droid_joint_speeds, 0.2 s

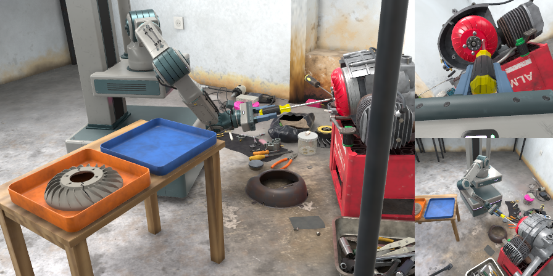R joints 58 96 31 113 -63 -85 -16, 567 -72 352, 97 14 19, 20 -90 -39, 31. Torso joints 108. Base. Camera 746 -1589 952, -25 87 -42, 97 25 -6

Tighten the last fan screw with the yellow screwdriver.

[-0.35, -0.20, -0.28, -0.01, 0.25, -0.36, -2.01, 0.81, 0.000, 0.000, 0.000, 0.00]
